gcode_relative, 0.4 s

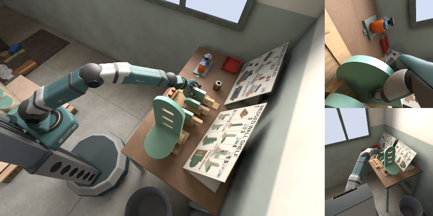R 640 -560 96, -2 -58 -82, 99 -13 6, 13, tips 14 34 126, 21 60 128, 2 63 128. Base. Camera 70 -688 900, 41 27 -87, 52 -85 -2

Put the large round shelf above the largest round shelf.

G91 G1 X0.9 Y9.7 Z69.0 A0.1 B0.2 C0.7 S0.3
